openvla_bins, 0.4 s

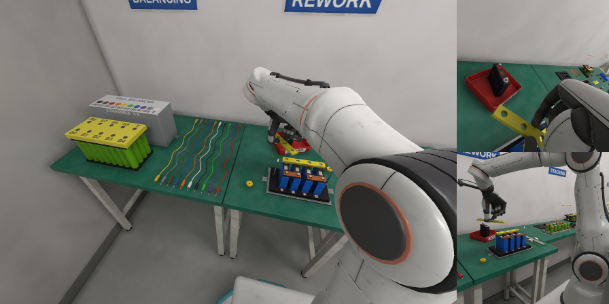R 214 -38 713, 3 74 67, 93 -27 26, 9, tips 24 44 154, 25 84 156, 9 64 89, -14 61 80, -31 59 73. Base. Camera 626, 0 -74 -67

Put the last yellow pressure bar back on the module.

163 167 96 127 58 65 0 128 128 128 128 128 128 128 128 128 128 128 128 128 128 128 128 128 128
